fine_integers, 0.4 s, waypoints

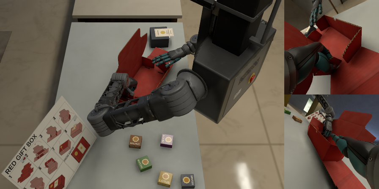R 420 -238 58, 23 41 -88, 41 78 47, 29, tips 55 105 74, 27 143 97, 4 153 102, -17 145 98. L 472 35 38, 17 8 -98, -9 99 7, 0, tips 17 -35 124, 20 -48 116, 5 -46 111, -10 -40 106. Base. Camera -321 872 1416, 41 -49 -77, -76 -65 1
41999,-23750,5836,7012,28488,7062,2852,5463,10463,7401,2668,14310,9709,381,15320,10191,-1748,14451,9782,47162,3498,3804,-1266,29638,1155,0,1739,-3458,12418,2048,-4750,11611,527,-4566,11088,-1030,-3961,10607,0,0,0

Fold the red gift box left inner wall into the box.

44022,-23635,5886,6422,28813,7122,2979,5559,10358,7406,2671,14375,9699,386,15271,10230,-1739,14437,9802,46986,3951,3018,-1250,29655,1222,0,1478,-5946,11305,2000,-3777,11147,433,-3913,10605,-1024,-3852,10601,-7,-7,-2
